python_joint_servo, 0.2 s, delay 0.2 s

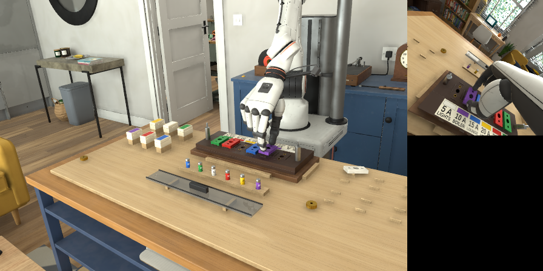R joints -21 -16 135 -37 32 35, 499 137 926, 3 0 -100, 100 1 3, 19, tips 22 39 175, 23 95 177, 9 64 89, -14 60 80, -31 59 72. Torso joints 407. Base. Camera 1372 619 1358, -71 -60 -37, -62 78 -7
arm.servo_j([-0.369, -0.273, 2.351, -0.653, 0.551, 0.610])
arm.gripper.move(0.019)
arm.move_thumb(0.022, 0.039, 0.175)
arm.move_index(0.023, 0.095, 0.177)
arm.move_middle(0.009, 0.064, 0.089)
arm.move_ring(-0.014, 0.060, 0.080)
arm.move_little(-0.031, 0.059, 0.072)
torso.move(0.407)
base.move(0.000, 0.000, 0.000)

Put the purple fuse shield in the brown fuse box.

arm.servo_j([-0.379, -0.264, 2.367, -0.688, 0.532, 0.664])
arm.gripper.move(0.004)
arm.move_thumb(0.023, 0.056, 0.171)
arm.move_index(0.025, 0.077, 0.172)
arm.move_ring(-0.014, 0.061, 0.079)
